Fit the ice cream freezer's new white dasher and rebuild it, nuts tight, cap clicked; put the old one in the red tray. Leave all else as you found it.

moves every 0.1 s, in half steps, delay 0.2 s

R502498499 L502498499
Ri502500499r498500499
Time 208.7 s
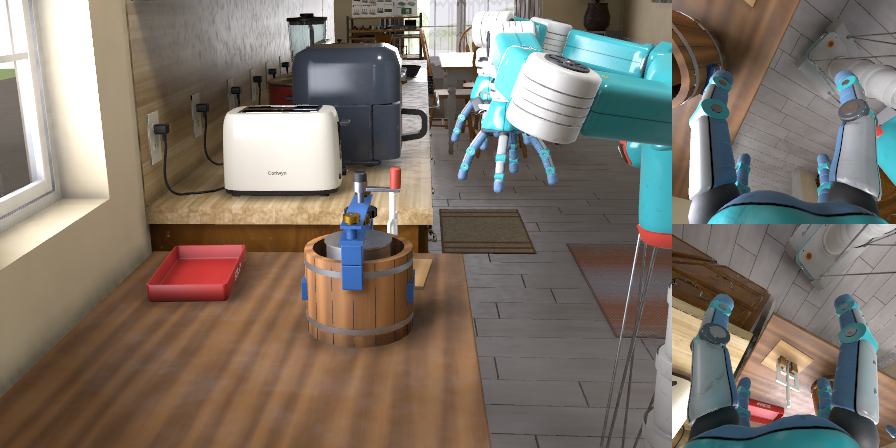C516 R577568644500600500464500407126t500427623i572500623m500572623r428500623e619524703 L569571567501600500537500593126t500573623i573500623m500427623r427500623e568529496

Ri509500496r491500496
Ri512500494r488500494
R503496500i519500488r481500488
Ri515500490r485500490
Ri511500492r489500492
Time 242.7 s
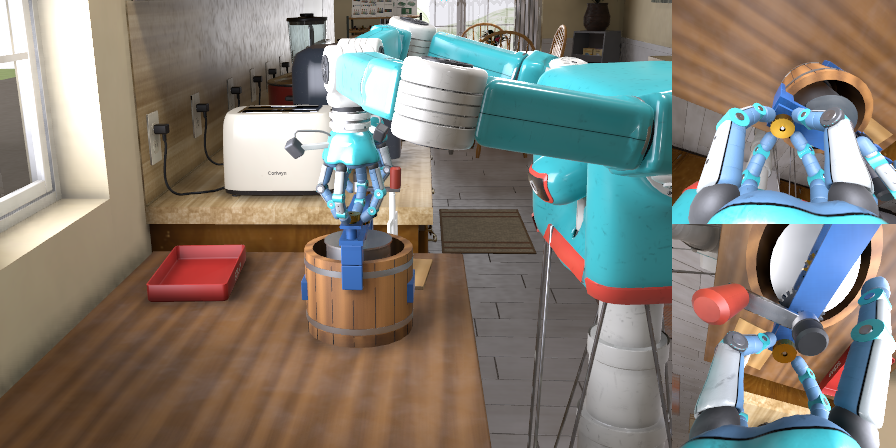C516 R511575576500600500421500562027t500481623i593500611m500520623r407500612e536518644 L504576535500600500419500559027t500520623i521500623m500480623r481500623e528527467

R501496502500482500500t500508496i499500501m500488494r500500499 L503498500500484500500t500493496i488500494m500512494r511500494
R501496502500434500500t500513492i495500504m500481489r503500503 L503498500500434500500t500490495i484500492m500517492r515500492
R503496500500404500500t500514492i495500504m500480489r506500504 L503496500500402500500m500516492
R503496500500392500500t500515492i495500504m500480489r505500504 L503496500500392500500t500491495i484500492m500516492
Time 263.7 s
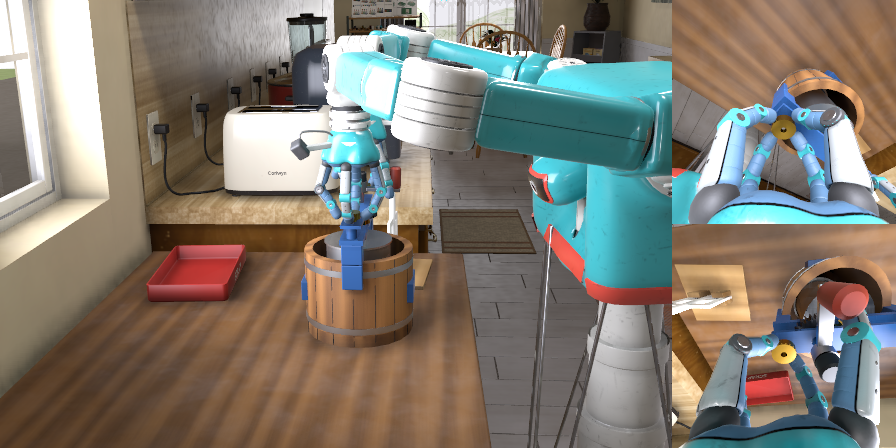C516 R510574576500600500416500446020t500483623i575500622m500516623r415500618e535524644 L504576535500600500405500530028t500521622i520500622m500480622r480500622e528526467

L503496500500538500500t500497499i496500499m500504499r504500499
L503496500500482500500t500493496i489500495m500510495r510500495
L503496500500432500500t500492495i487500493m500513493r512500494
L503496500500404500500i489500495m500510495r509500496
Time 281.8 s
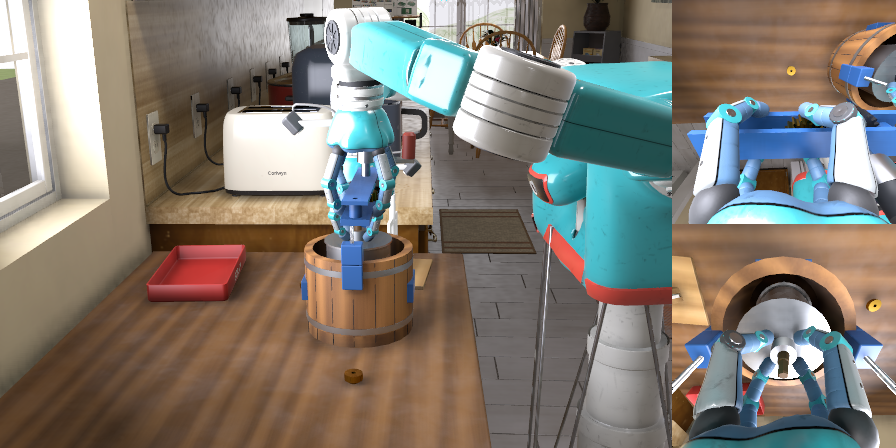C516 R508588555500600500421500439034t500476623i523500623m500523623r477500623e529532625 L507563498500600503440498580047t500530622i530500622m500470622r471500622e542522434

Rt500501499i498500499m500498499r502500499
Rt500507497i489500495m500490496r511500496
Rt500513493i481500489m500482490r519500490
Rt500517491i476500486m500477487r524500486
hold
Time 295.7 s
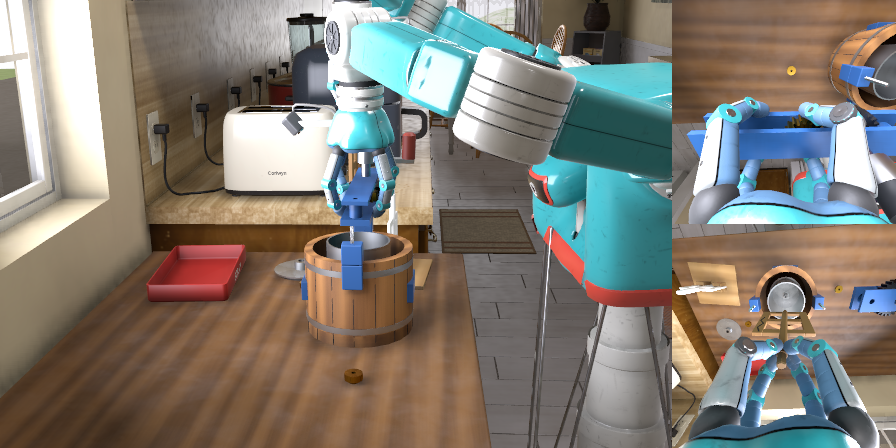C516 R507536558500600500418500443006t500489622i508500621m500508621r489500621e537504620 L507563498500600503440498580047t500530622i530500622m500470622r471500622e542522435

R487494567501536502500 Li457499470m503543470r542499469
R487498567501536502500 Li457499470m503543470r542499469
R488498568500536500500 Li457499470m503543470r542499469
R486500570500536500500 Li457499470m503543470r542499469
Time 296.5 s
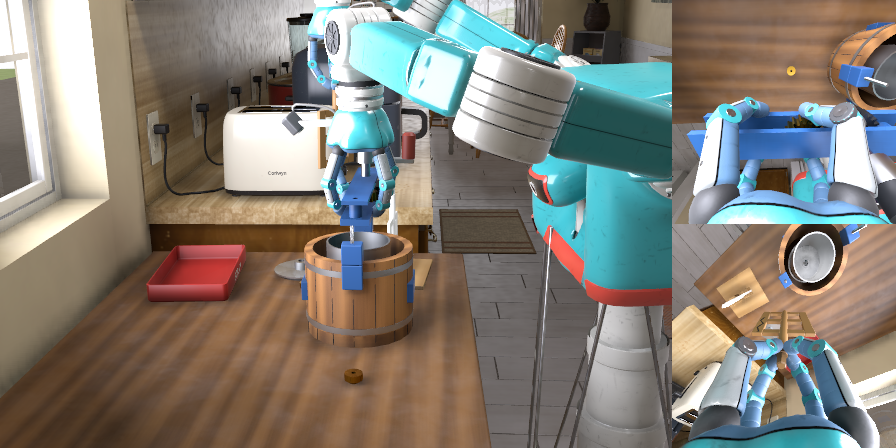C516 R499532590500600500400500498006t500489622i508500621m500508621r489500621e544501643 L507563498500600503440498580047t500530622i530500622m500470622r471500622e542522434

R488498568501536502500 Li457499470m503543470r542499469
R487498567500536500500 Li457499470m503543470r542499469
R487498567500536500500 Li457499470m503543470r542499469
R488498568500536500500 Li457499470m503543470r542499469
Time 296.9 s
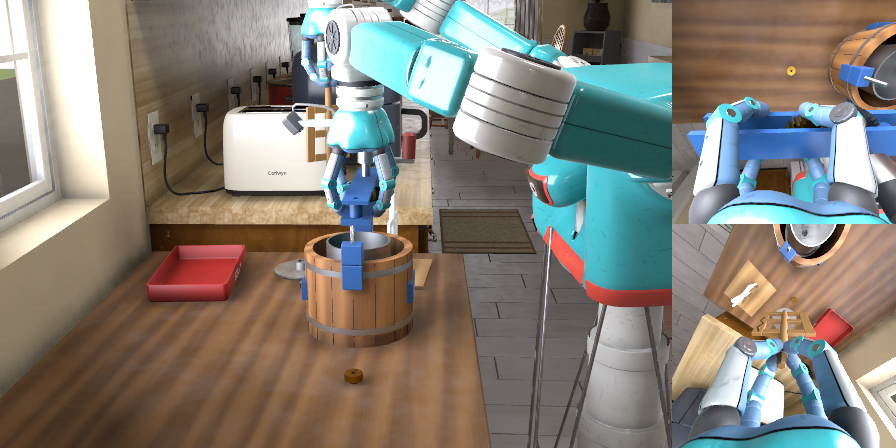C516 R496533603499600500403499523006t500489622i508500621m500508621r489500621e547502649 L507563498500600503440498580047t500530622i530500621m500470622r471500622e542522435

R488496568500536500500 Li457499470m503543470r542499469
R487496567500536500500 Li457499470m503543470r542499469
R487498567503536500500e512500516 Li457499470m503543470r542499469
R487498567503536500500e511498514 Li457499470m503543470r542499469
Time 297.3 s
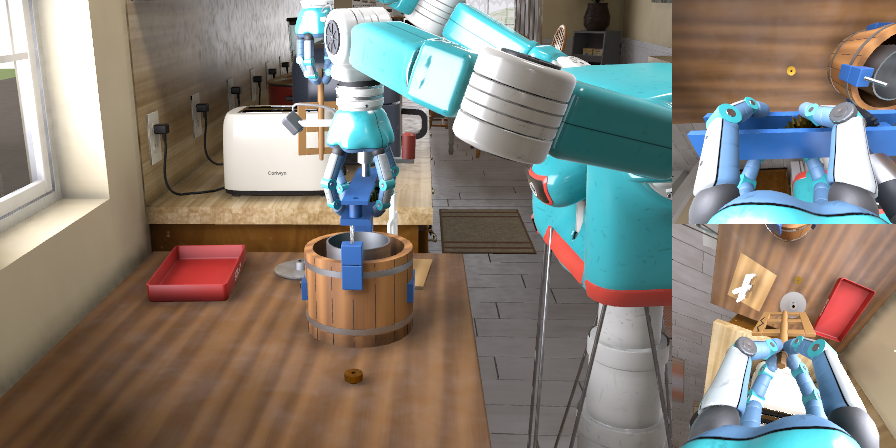C516 R492533618500600500413500549006t500489622i508500621m500508621r489500621e550503655 L507563498500600503440498580047t500530622i530500621m500470622r471500622e542522434

R487496567500536500500e510502513 Li457499470m503543470r542499469
R488496568500536500500 Li457499470m503543470r542499469
R488496568501536502500i482499488m499482488r521499486 Li457499470m503543470r542499469
R487496567501536502500 Li457499470m503543470r542499469
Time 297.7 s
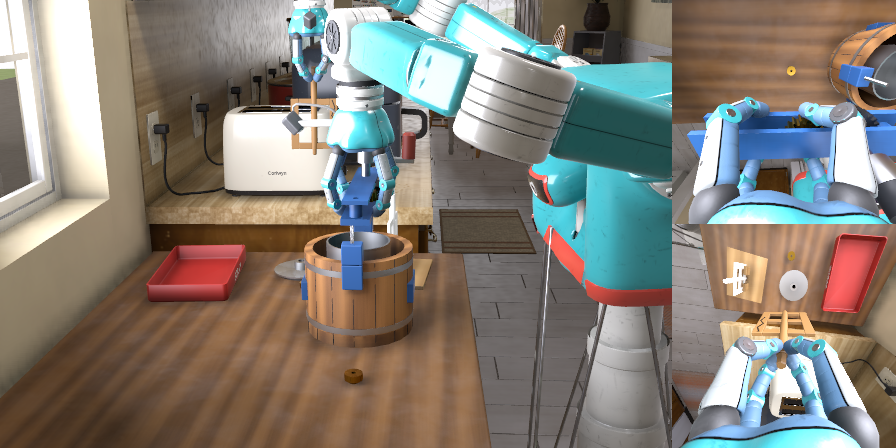C516 R488533633500600500430500571006t500489622i508500621m500508621r489500621e552503658 L507563498500600503440498580047t500530622i530500621m500470622r471500622e542522434

R487496567500534500500 Li457499470m503543470r542499469
R487496567500534500500 Li457499470m503543470r542499469
R487498564501534502500i482499488m499482488r521499486 Li457499470m503543470r542499469
R489498560501532502500i482499488m499482488r521499486 Li457499470m503543470r542499469
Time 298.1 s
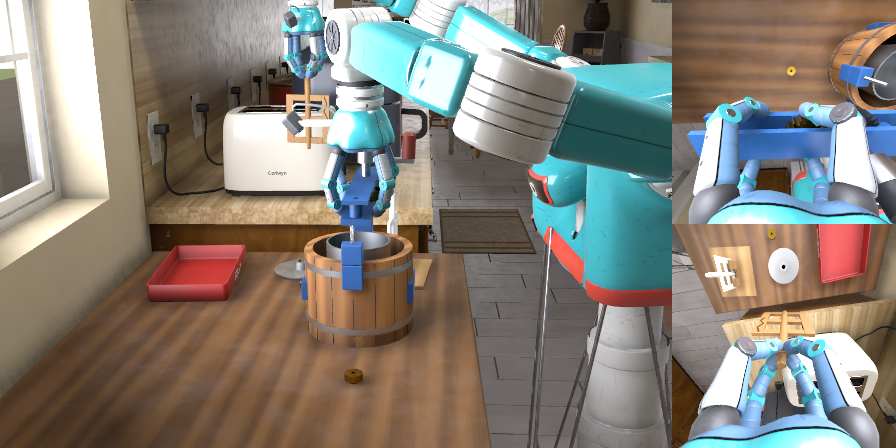C516 R484533648500600500452500588006t500489622i508500621m500508621r489500621e552505659 L507563498500600503440498580047t500530622i530500621m500470622r471500622e542522435

R493496546500526500500i482499488m499482488r521499486 Lt500470485i457499470m503543470r542499469
R496496531500516500500i482499488m499482488r521499486 Li457499470m503543470r542499469
R500496516501508502500i482499488m499482488r521499486 Li457499470m503543470r542499469
Ri482499488m499482488r521499486 Li457499470m503543470r542499469
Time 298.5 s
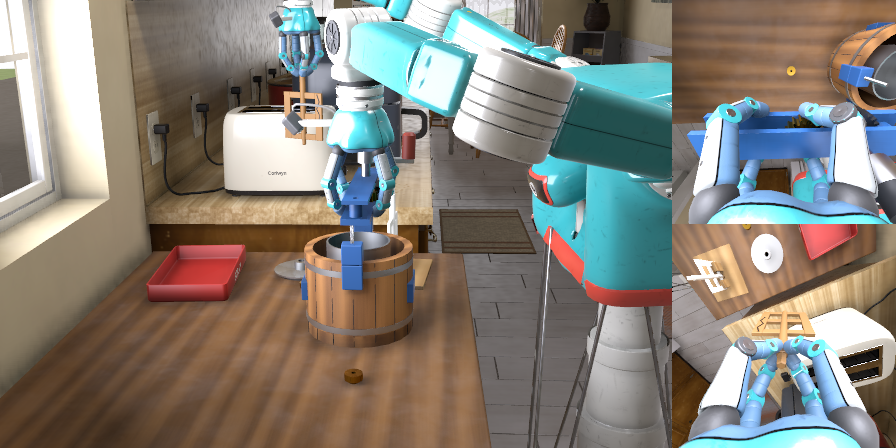C516 R482533660500600500472500596006t500489622i508500621m500508621r489500621e550506657 L507563498500600503440498580047t500530622i530500621m500470622r471500622e542522435

Ri482499488m499482488r521499486 Li457499470m503543470r542499469
R503496500500500500500i482499488m499482488r521499486 Li457499470m503543470r542499469
Ri482499488m499482488r521499486 Li457499470m503543470r542499469
Ri482499488m498482488r521499486 Li457499470m503543470r542499469
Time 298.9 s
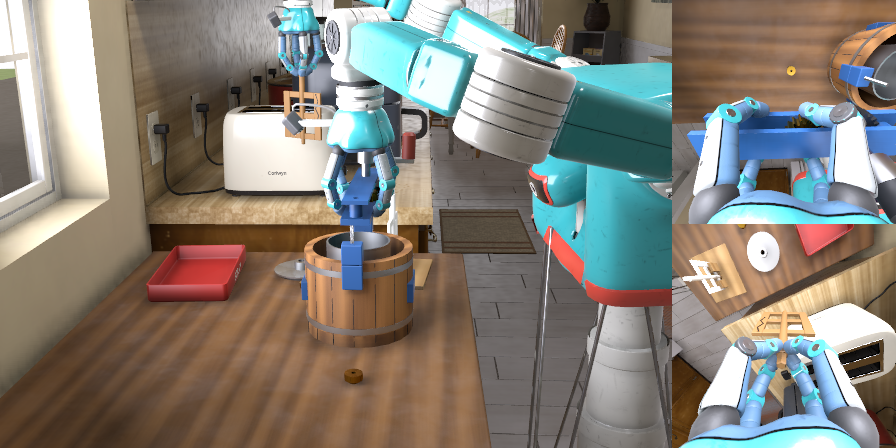C516 R481533661500600501474499597006t500489622i508500621m500508621r489500621e549507657 L507563498500600503440498580047t500530622i530500621m500470622r471500622e542522435

Ri482499488m498482488r521499486 Li457499470m503543470r542499469
Ri482499489m498482488r521499486 Li457499470m503543470r542499469 B501500506
Ri482499489m498482488r521499486 Li457499470m503543470r542499469 B503500518
Ri482499489m498482488r521499486 Li457499470m503543470r542499469 B506500533
R501496494i482499488m498482488r521499486 L503494498i457499470m503543470r542499469 B508501546
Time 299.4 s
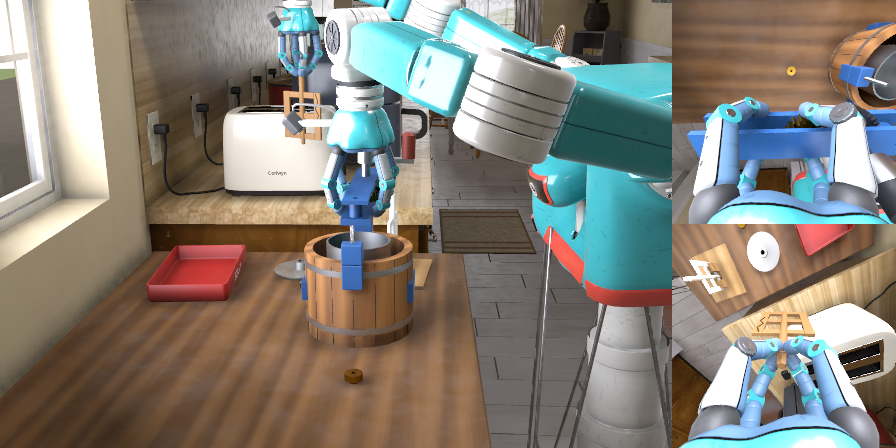C516 R481533661500600501474499597006t500489622i508500621m500508621r489500621e548507656 L507563498500600503440498580047t500530622i530500621m500470622r471500622e542522434

Ri482499488m498482488r521499486 L502494496i457499470m503543470r542499469 B509503556
R498498497i482499488m498482488r521499486 Li457499470m503543470r542499469 B511505562
Ri482499488m498482488r521499486 Li457499470m503543470r542499469 B512507563
Ri482499488m498482488r521499486 Li457499470m503543470r542499469 B513510559
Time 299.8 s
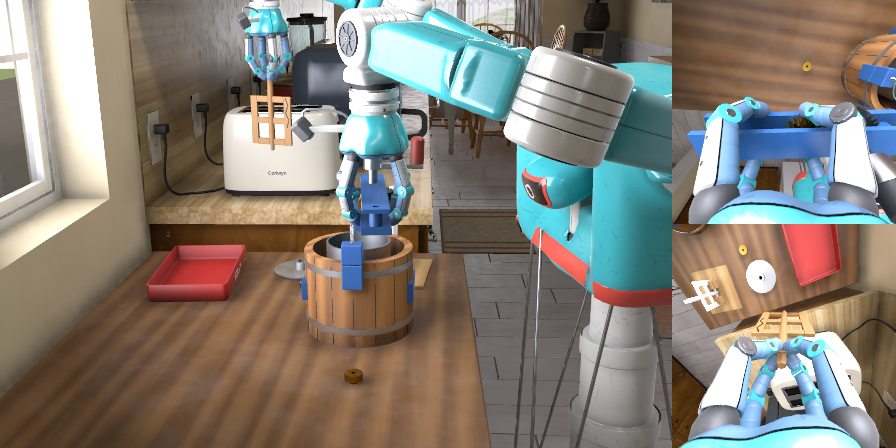C516 R463533642500600500461500592006t500489622i508500621m500508621r489500621e530507647 L512563484500600503429498571047t500530622i530500621m500470622r471500622e555522426

Ri482499488m498482488r521499486 L500494500i457499470m503543470r542499469 B512513553
Ri482499488m498482488r521499486 Li457499470m503543470r542499469 B512515545
Ri482499488m498482488r521499486 Li457499470m503543470r542499469 B511518536
Ri482499488m498482488r521499486 Li457499470m503543470r542499469 B510520526
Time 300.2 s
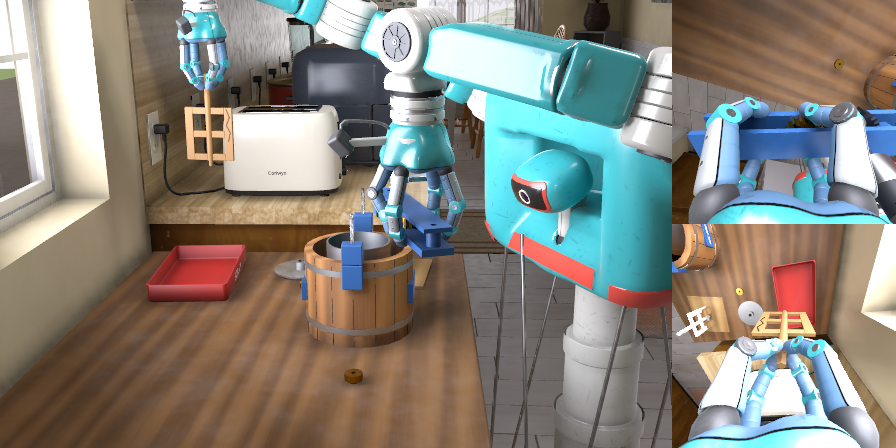C516 R439533606500600501441499580006t500489622i508500621m500508621r489500621e503507626 L522563464499600503415498553047t500530622i530500621m500470622r471500622e578522418

R502496503i482499488m498482488r521499486 Li457499470m503543470r542499469 B508522514
R504496505i482499488m498482488r521499486 Li457499470m503543470r542499469 B506523501
R506494508i482499488m498482488r521499486 Li457499470m503543470r542499469
Ri482499488m498482488r521499486 L504492505i457499470m503543470r542499469
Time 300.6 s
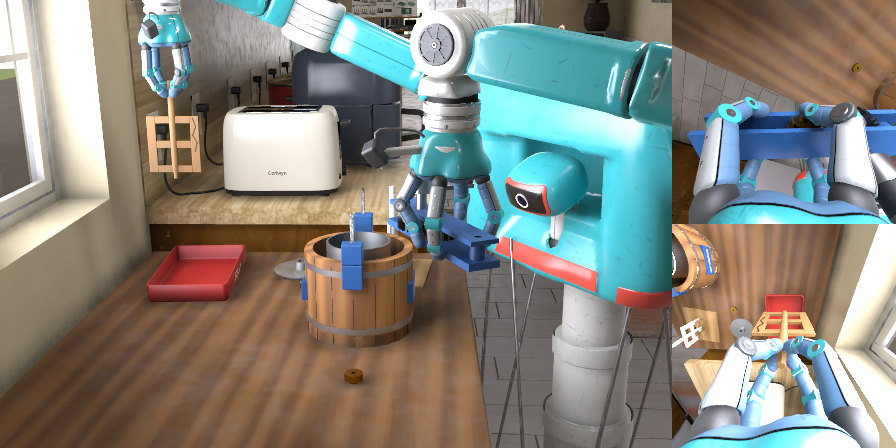C516 R429533585500600501431499573006t500489622i508500621m500508621r489500621e491507614 L529563454499600503409498542047t500530622i530500621m500470622r471500622e590522415

Ri482499488m498482488r521499486 Li457499470m503543470r542499469
Ri482499488m498482488r521499486 Li457499470m503543470r542499469
Ri482499488m498482488r521499486 Li457499470m503543470r542499469
Ri482499488m498482488r521499486 Li457499470m503543470r542499469
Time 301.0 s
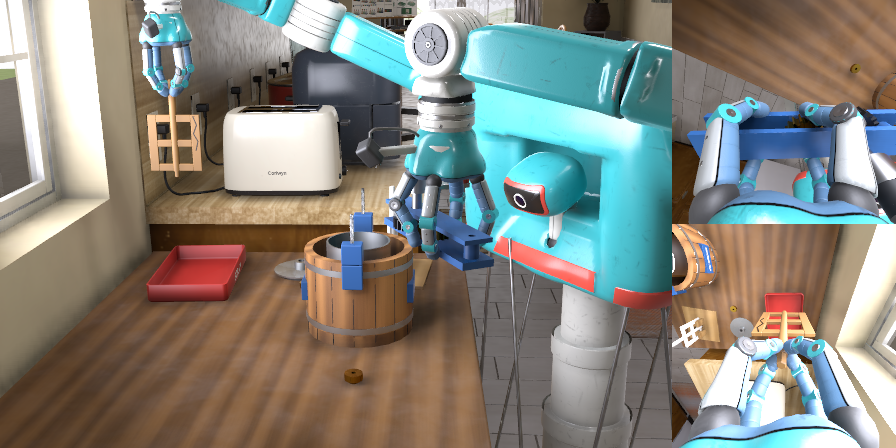C516 R429533587500600500432499574006t500489622i508500621m500508621r489500621e491507615 L528563455499600502410498543047t500530622i530500621m500470622r471500622e588522415

Ri482499488m498482488r521499486 Li457499470m503543470r542499469
Ri482499488m498482488r521499486 Li457499470m503543470r542499469
Ri482499488m498482488r521499486 Li457499470m503543470r542499469
Ri482499488m498482488r521499486 Li457499470m503543470r542499469 B500500500
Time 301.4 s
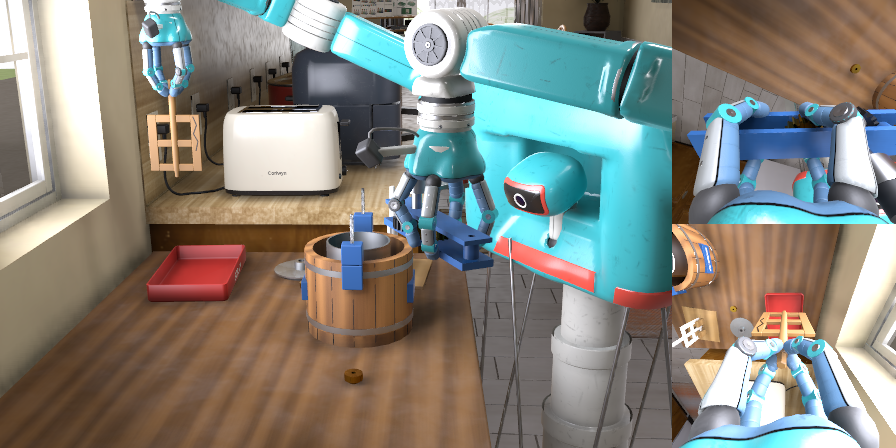C516 R429533587500600500432499574006t500489622i508500621m500508621r489500621e491507615 L528563455499600502410498543047t500530622i530500621m500470622r471500622e588522415

R503510510503500500500t499512493i486499492m498486492r517499490 Li457499470m503543470r542499469
R506528521507500499500t499510494i490499494m498489494r514499492 Li457499470m503543470r542499469
R503552536512500498500t499508495i492499495m498491495r512499493 Li457499470m503543470r542499469
R500574546516500500500t500507496i493499496m498493496r511499494 Li457499470m503543470r542499469
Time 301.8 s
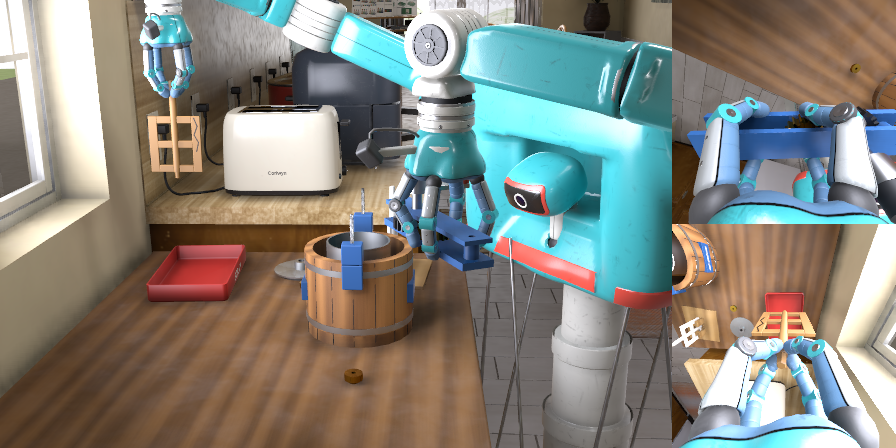C516 R430535589500600502432498574006t500489622i509500622m500509621r489500621e491508618 L528563455499600502410498543047t500530622i530500621m500470622r471500622e589522415

R502584554518500501500t500506496i494499497m498494497r509499495 Li457499470m503543470r542499469
R505584555520500499500t500506497i495499498m498495498r509499496 Li457499470m503543470r542499469
R505584555519498498500i496499498m498495498r508499496e502524534 Li457499470m503543470r542499469
R504586553519498498500t500505497i496499498m498495497r508499496 Li457499470m503543470r542499469
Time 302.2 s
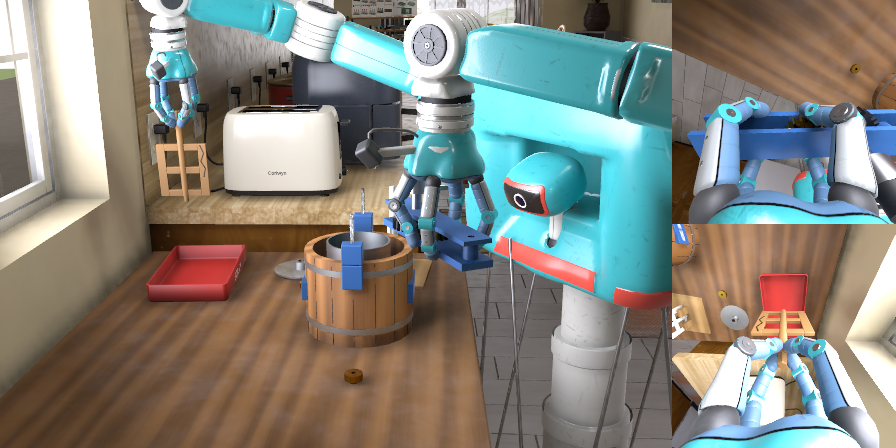C516 R429550597500599513432490573007t500488622i509500622m500509621r489500621e491513627 L528563455499600502410498543047t500530622i530500621m500470622r471500622e588522415

R504586553520500499500i496499498m498495497r508499496 Li457499470m503543470r542499469
R502586554520500499500i496499498m498495497r508499496 Li457499470m503543470r542499469
R503582552518500501500t500505498i496499498m498496498r508499496 Li457499470m503543470r542499469
R503576549516500500500i497499498m498496498r508499496 Li457499470m503543470r542499469
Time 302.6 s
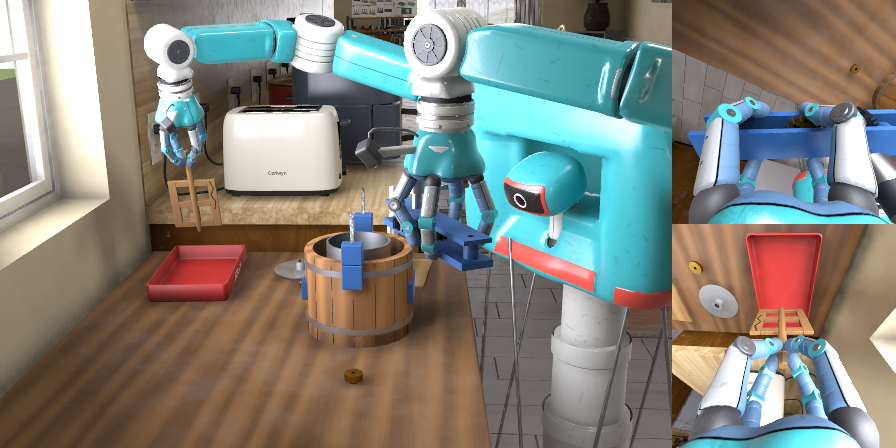C516 R430570609501596528432480570008t500488622i510500622m500509622r488500622e491519633 L528563455499600502410498543047t500530622i530500621m500470622r471500622e588522415

R504562540513500500500i497499498m498496498r508499496 Li457499470m503543470r542499469
R503544526510500500500i497499498m498496498r508499496 Li457499470m503543470r542499469
R503532510i496499498m498496498r508499496 Li457499470m503543470r542499469
R503526500503500500500i496499499m498496498r508499496e495504491 Li457499470m503543470r542499469
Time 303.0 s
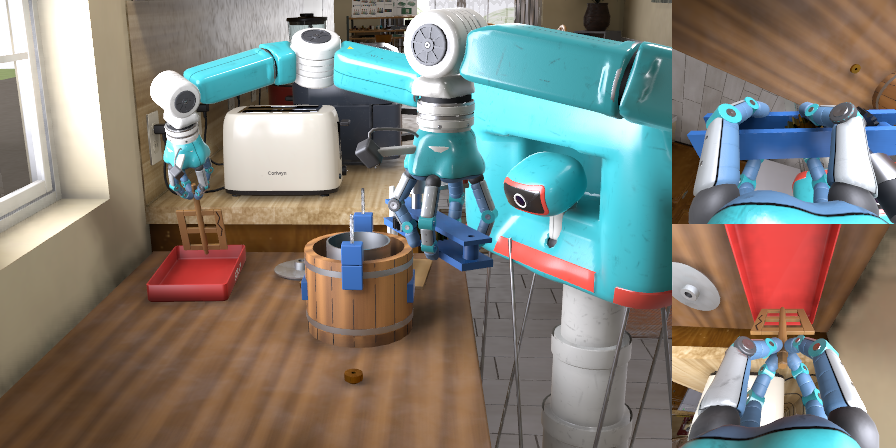C516 R430587620501592539432472567008t500488622i510500622m500510622r488500622e491526637 L528563455499600502410498543047t500530622i530500621m500470622r471500622e588522415

R501524489i496499499m498496498r508499496e494504487 Li457499470m503543470r542499469
R500524474i496499499m498496498r508499496 Li457499470m503543470r542499469
R501528463i496499498m498496498r508499496 Li457499470m503543470r542499469
R500530459i496499497m498496498r507499496 Li457499470m503543470r542499469
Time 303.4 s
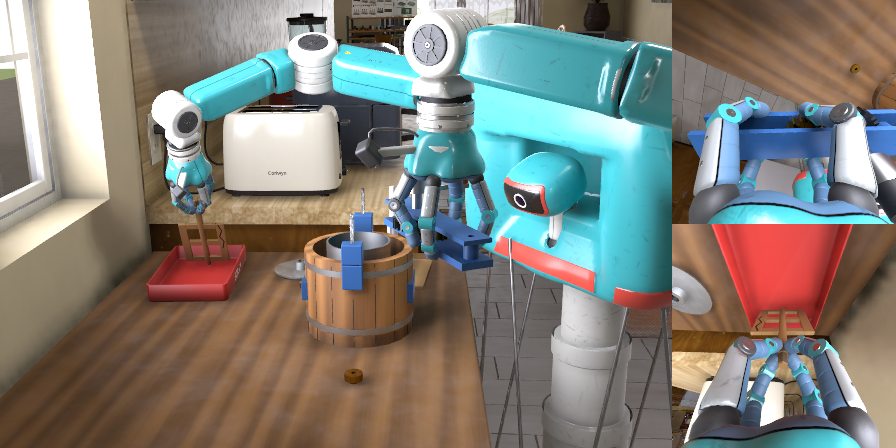C516 R430594620501591542432470567008t500488622i510500622m500510622r489500622e490528635 L528563455499600502410498543047t500530622i530500621m500470622r471500622e588522415

R500536459t500504498i497499498m498498499r505499498 Li457499470m503543470r542499469
R500538462i498499499m499499500r503499499 Li457499470m503543470r542499469
R499540467i498499499m499499500r503499499 Li457499470m503543470r542499469
R500544472i497499498m499499500r503499499 Li457499470m503543470r542499469
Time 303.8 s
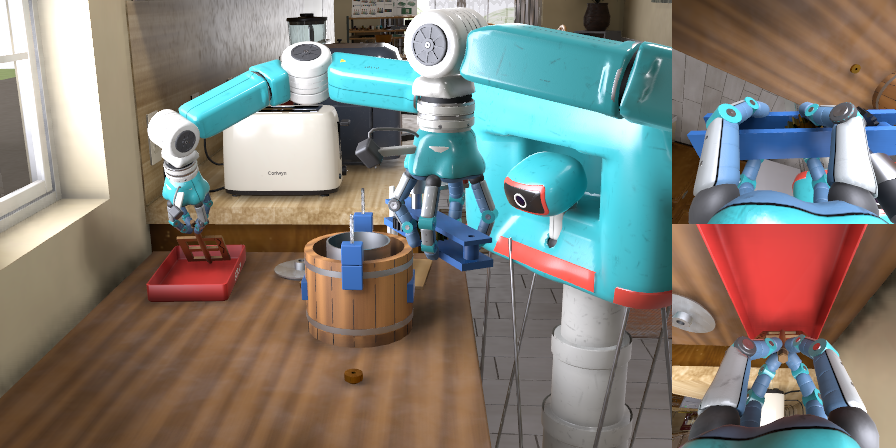C516 R430603610501591542432470566009t500487623i511500623m500510621r489500621e486533627 L528563455499600502410498543047t500530622i530500621m500470622r471500622e588522415

R501546476i496499498m499498500r503499500 Li457499470m503543470r542499469
R503548478498498501500i495499497m499498499r502499499 Li457499470m503543470r542499469
R501544482496498501500i494499497r502499499 Li457499470m503543470r542499469
R500540487493500501500i493499496r502499499 Li457499470m503543470r542499469
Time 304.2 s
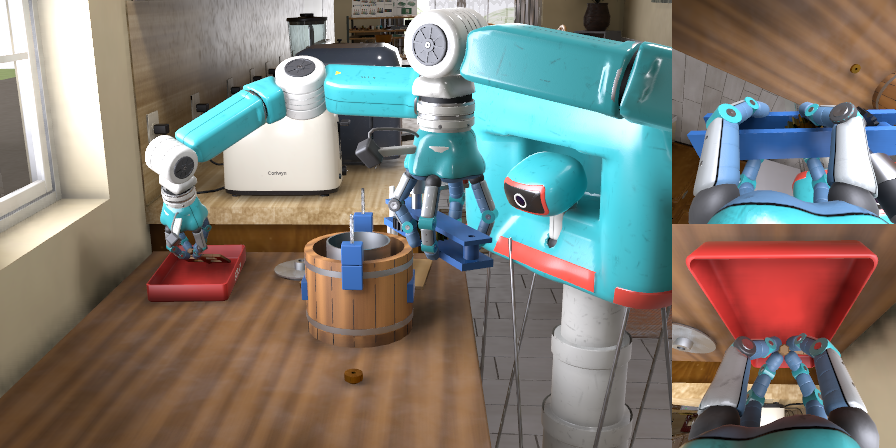C516 R429612604502591542432470567010t500487623i513500623m500510622r489500621e484538622 L528563455499600502410498543047t500530622i530500621m500470622r471500622e588522415

R502526493i492499496r503499499 Li457499470m503543470r542499469
R502508499i492499496r503499499 Li457499470m503543470r542499469
R501498502498500501500i492499496r503499499 Li457499470m503543470r542499469
Ri492499496r503499499 Li457499470m503543470r542499469
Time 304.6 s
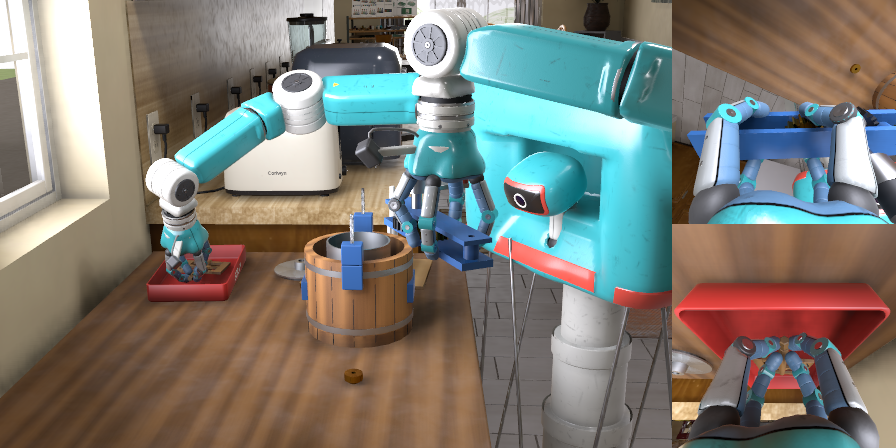C516 R429621601501592540431472567011t500487623i513500623m500511622r488500621e483544619 L528563455499600502410498543047t500530622i530500621m500470622r471500622e588522415

Ri492499496r502499499 Li457499470m503543470r542499469
Rt500502499i496499499m500499500r501499500 Li457499470m503543470r542499469
Rt500499500i501500500m500501500r499500500 Li457499470m503543470r542499469
Rt500498500i502500500m500502500r498500500 Li457499470m503543470r542499469
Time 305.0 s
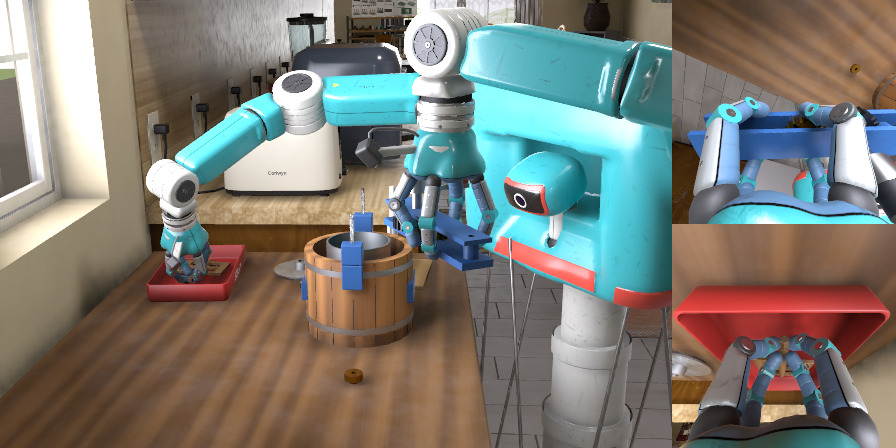C516 R429621601501592539431472567011t500487623i513500623m500511622r488500622e483544619 L528563455499600502410498543047t500530622i530500621m500470622r471500622e588522415

Rt500497500i503500500m500503500r497500500 Li457499470m503543470r542499469
Rt500496499i504500499m500505500r495500500 Li457499470m503543470r542499469
Rt500496500i505500500m500506501r495500501 Li457499470m503543470r542499469
Rm500506501r496500501 Li457499470m503543470r542499469
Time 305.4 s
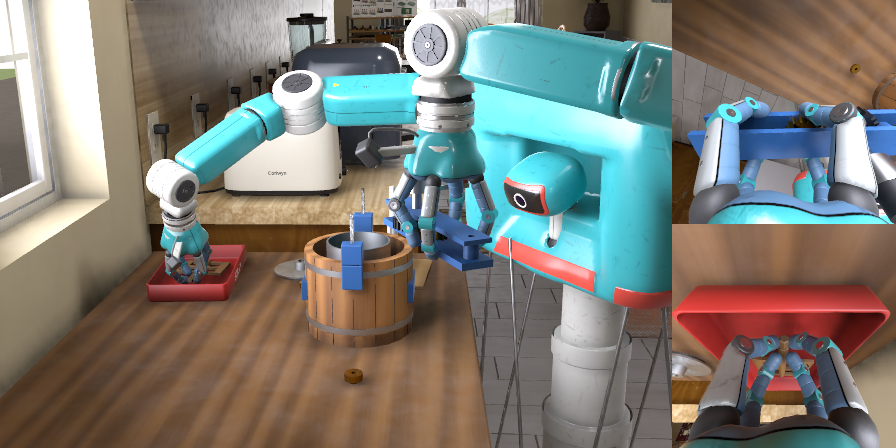C516 R429621601501592539431472567015t500484623i515500624m500512622r487500621e483544620 L528563455499600502410498543047t500530622i530500621m500470622r471500622e588522415

Ri502500500r497500501 Li457499470m503543470r542499469
Rr498500501 Li457499470m503543470r542499469
Rr498500501 Li457499470m503543470r542499469
Li457499470m503543470r542499469
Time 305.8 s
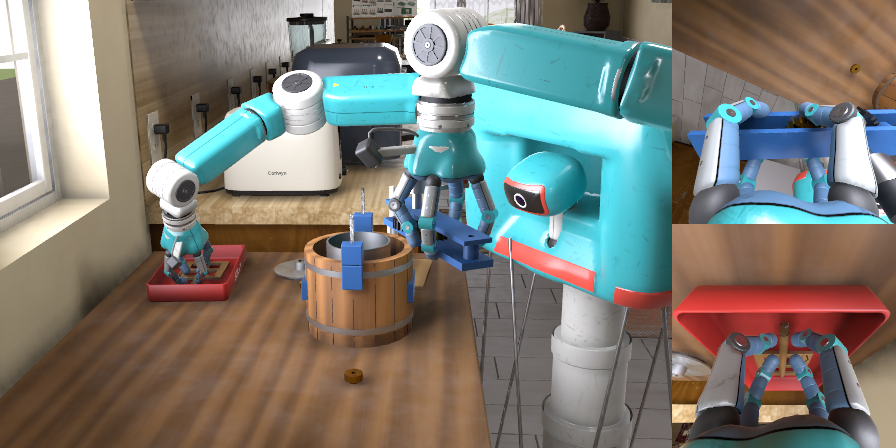C516 R429621601501592539431472567025t500481623i520500623m500519623r482500622e483544620 L528563455499600502410498543047t500530622i530500621m500470622r471500622e588522415

R501494502 Li457499470m503543470r542499469
R501482502 Li457499470m503543470r542499469
R503466500e501478504 Li457499470m503543470r542499469
R503452500499496498500e501466507 Li457499470m503543470r542499469
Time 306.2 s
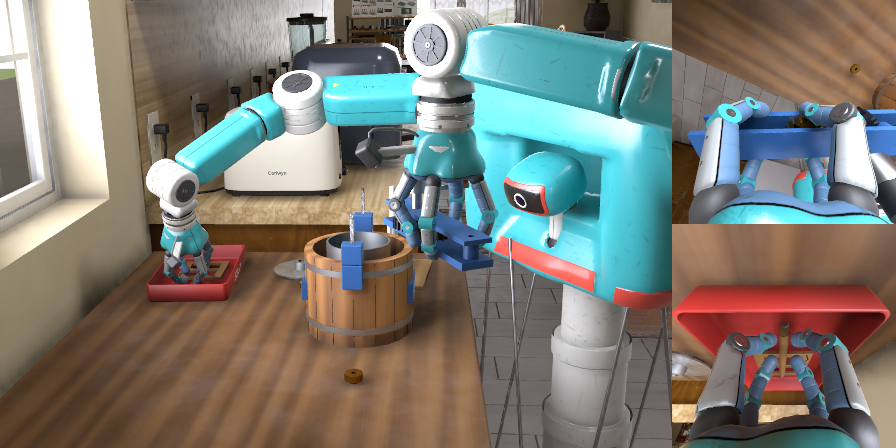C516 R429621601501592539431472567026t500480623i520500623m500519623r481500623e483544620 L528563455499600502410498543047t500530622i530500621m500470622r471500622e588522415

R503444500498490497500 Li457499470m503543470r542499469
R501438502498482497500 Li457499470m503543470r542499469
R503432500496476495500i501500500m500501500r499500500 Li457499470m503543470r542499469
R504428502495472494500t500493500i507500500m500507500r493500500 Li457499470m503543470r542499469
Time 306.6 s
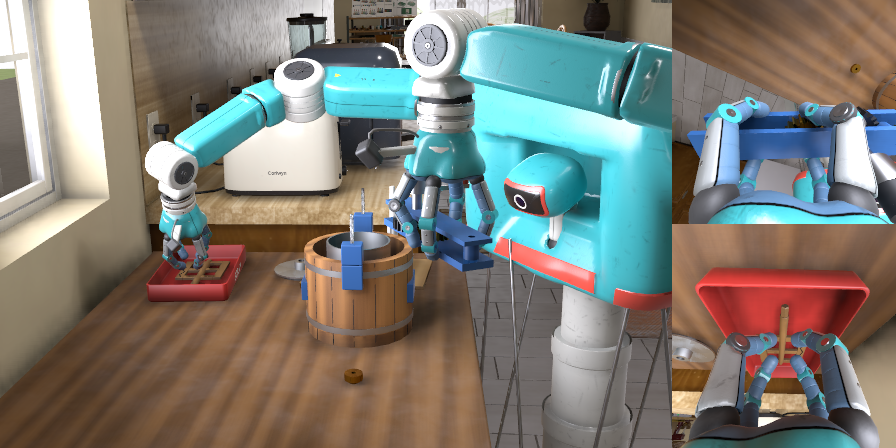C516 R429611601500592538428474564026t500480623i520500623m500519623r481500623e484536623 L528563455499600503410498543047t500530622i530500621m500470622r471500622e588523415

R504422502495468494500r493500500 Li457499470m503543470r542499469
R501420502495464494500m500506500 Li457499470m503543470r542499469
R501422502494464492500 Li457499470m503543470r542499469
R503424500494466492500 Li457499470m503543470r542499469
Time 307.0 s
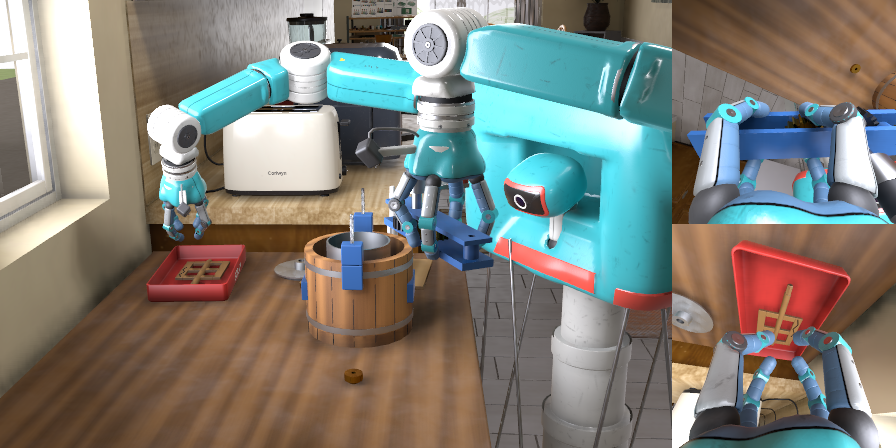C516 R429597601496594535416478549035t500475623i524500623m500524623r476500623e487530627 L528563455499600502410498543047t500530622i530500621m500470622r471500622e588523415

R506424501494466492500e514464514 Li457499470m503543470r542499469
R509430498494464492500 Li457499470m503543470r542499469
R516438495495464494500 Li457499470m503543470r542499469
R527450489495466494500 Li457499470m503543470r542499469
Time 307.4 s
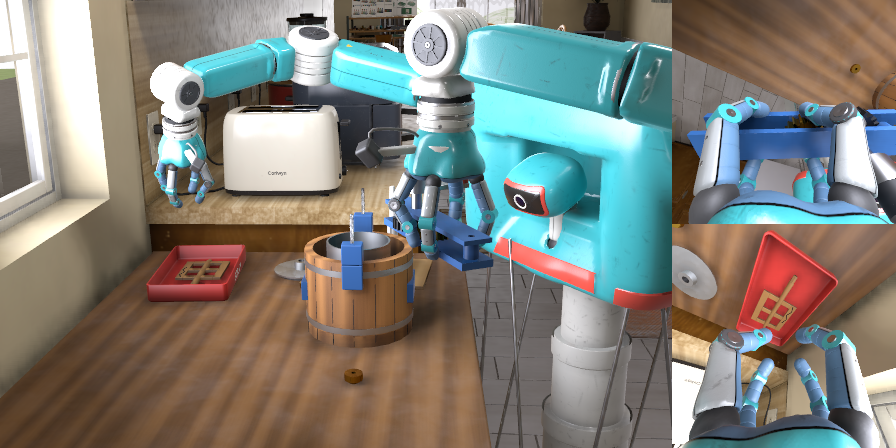C516 R429580601493595529404485525040t500473623i526500623m500527623r474500623e490522632 L528563455499600502410498543047t500530622i530500621m500470622r471500622e588522415

R535460483494466492500 Li457499470m503543470r542499469
R544470478494464492500 Li457499470m503543470r542499469
R553480476495464494500 Li457499470m503543470r542499469
R560488470494466492500 Li457499470m503543470r542499469
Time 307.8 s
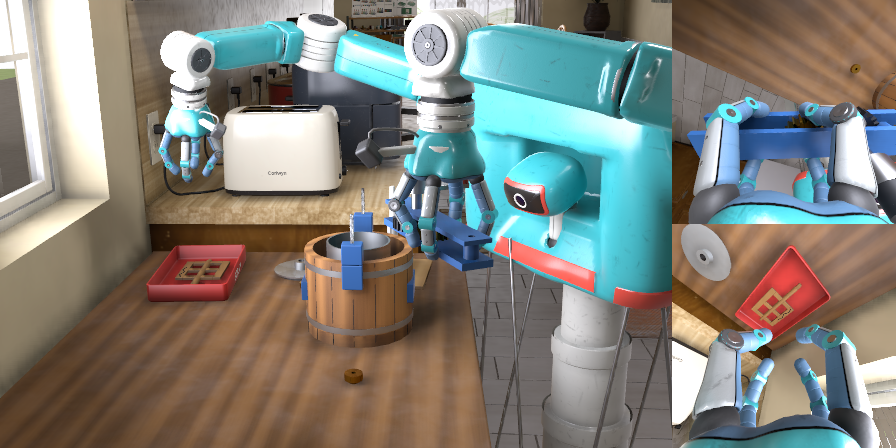C516 R436569597490597522401491495040t500473623i526500623m500527623r474500623e494517637 L528563455499600502410498543047t500530622i530500621m500470622r471500622e588522415

R565494466494466492500 Li457499470m503543470r542499469
R567496465494466492500 Li457499470m503543470r542499469
R568498466494464492500 Li457499470m503543470r542499469
R568498466494464492500e512490511 Li457499470m503543470r542499469
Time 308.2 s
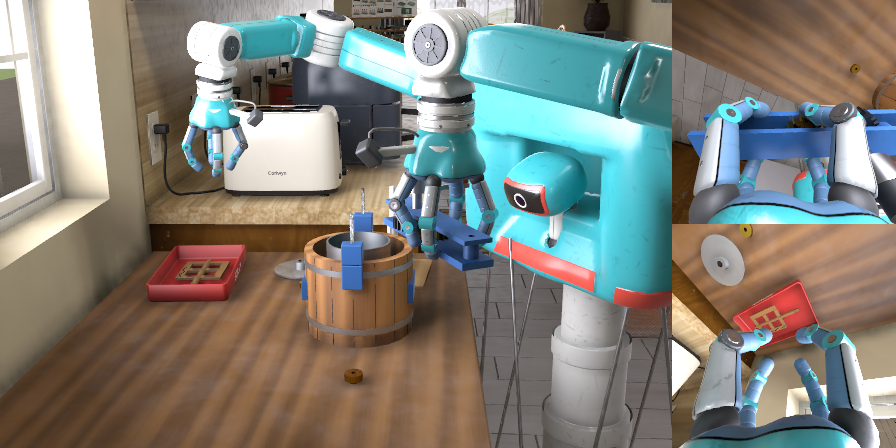C516 R447567591490598516404495471040t500473623i526500623m500527623r474500623e496516641 L528563455499600502410498543047t500530622i530500621m500470622r471500622e588522415

R567498465494466492500 Li457499470m503543470r542499469
R567496465494466492500 Li457499470m504543470r542499469
R568498466494466492500 Li457499470m504543470r542499469
R568498466494464492500 Li457499470m504543470r542499469
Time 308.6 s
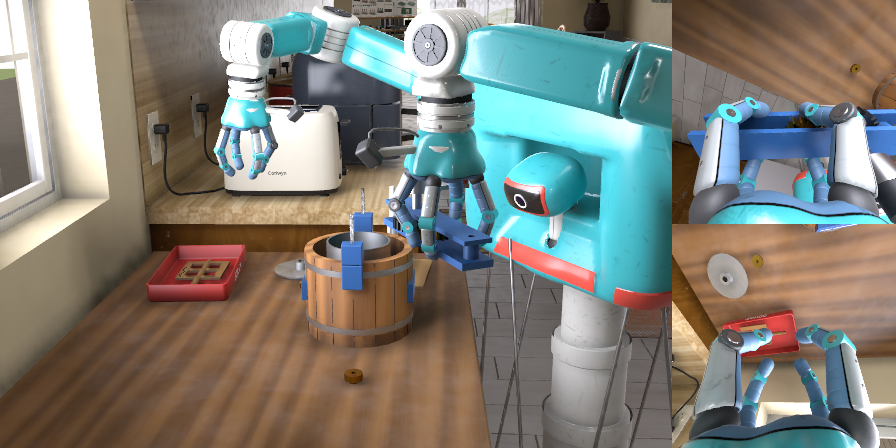C516 R464567582493599509417499444040t500473623i526500623m500527623r474500623e499514644 L528563455499600502410498543047t500530622i530500621m500470622r471500622e588522415

R568498466494464492500 Li457499470m504543470r542499469
R565498466495466494500 Li457499470m504543470r542499469
R561498467495468494500 Li457499470m504543470r542499469
R550496473495474494500 Li457499470m504543470r542499469
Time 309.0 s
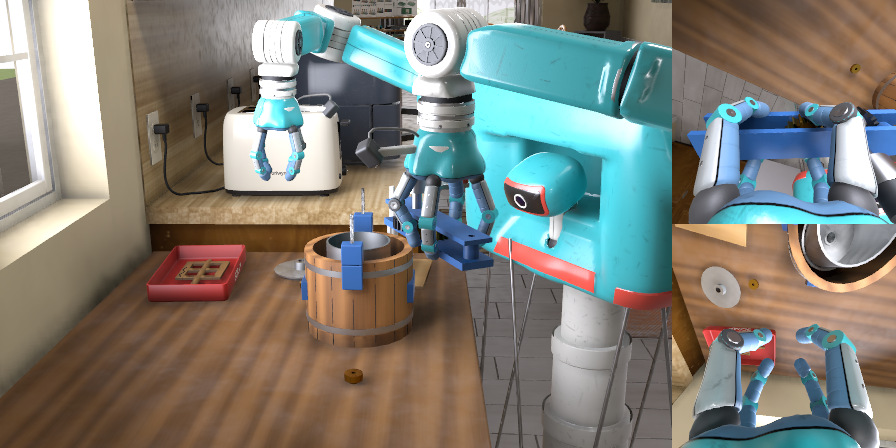C516 R477567575496600504433500426040t500473623i526500623m500527623r474500623e499514644 L528563455499600502410498543047t500530622i530500621m500470622r471500622e588522415

R536496481496482495500 Li457499470m504543470r542499469
R523498490498490497500 Li457499470m504543470r542499469
R510498497499496498500 Li457499470m504543470r542499469
Li457499470m504543470r542499469
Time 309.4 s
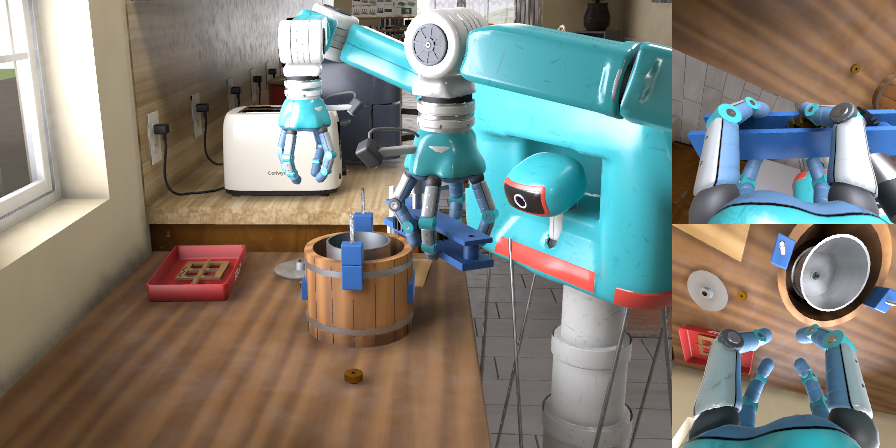C516 R488567569500600500450500413040t500473623i526500623m500527623r474500623e497514641 L528563455499600502410498543047t500530622i530500621m500470622r471500622e588522415

Li457499470m504543470r542499469
Li457499470m504543470r542499469
Li457499470m504543470r542499469 B499500496
Li457499470m504543470r542499469 B497500485
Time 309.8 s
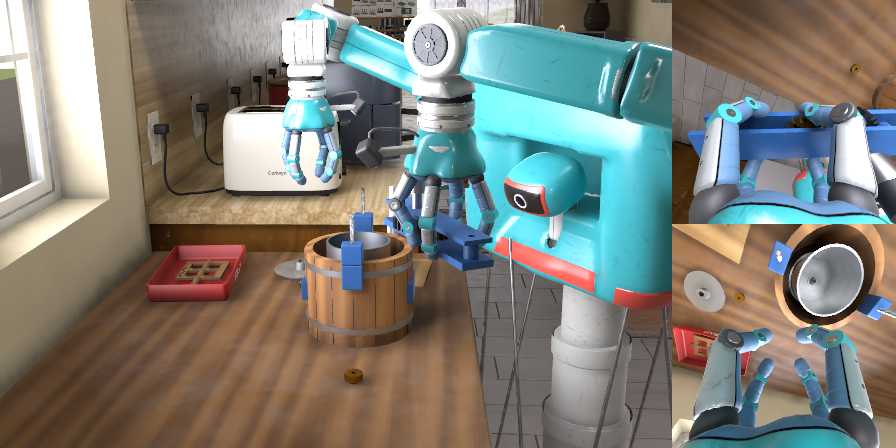C516 R489567569500600500451500413040t500473623i526500623m500527623r474500623e497514641 L528563455499600502410498543047t500530622i530500621m500470622r471500622e588522415

Li457499470m504543470r542499469 B495500469
R505496506 L504492505i457499470m504543470r542499469 B493499455
L501492504i457499470m504543470r542499469 B491498445
Li457499470m504543470r542499469 B490497435
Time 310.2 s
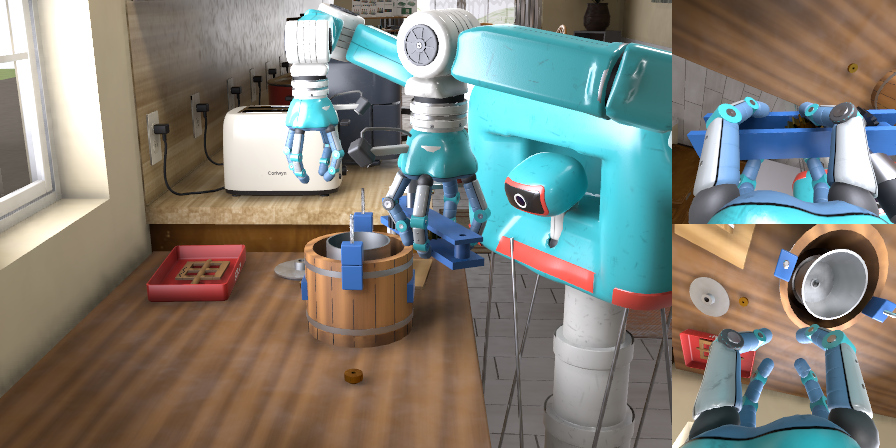C516 R491567573501600500447500415040t500473623i526500623m500527623r474500623e503514646 L525563458499600503412498547047t500530622i530500621m500470622r471500622e584522416

L498494501i457499470m504543470r542499469 B489495427
R500498503 Li457499470m504543470r542499469 B488493423
Li457499470m504543470r542499469 B488491421
L501494502i457499470m504543470r542499469 B489489420
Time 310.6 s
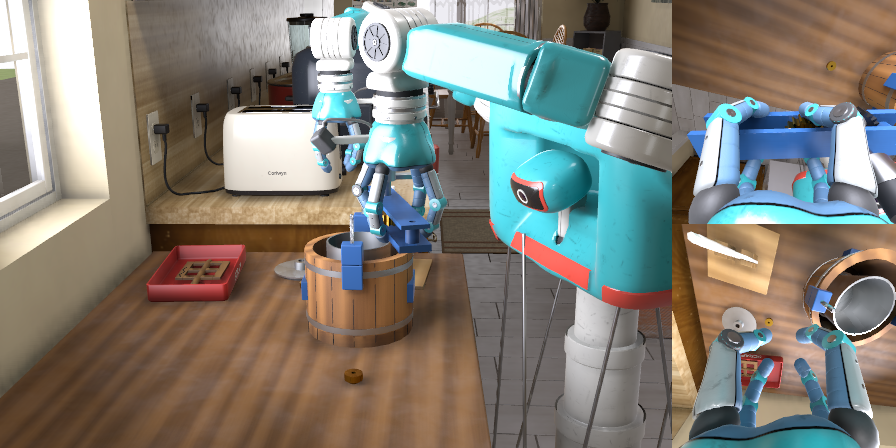C516 R503567594500600500432500427040t500473623i526500623m500527623r474500623e532514665 L515563474500600503422498563047t500530622i530500621m500470622r471500622e562522423

Li457499470m504543470r542499469 B489486427
Li457499470m504543470r542499469 B490484439
Li457499470m504543470r542499469 B491482452
L502494499i457499470m504543470r542499469 B493480470
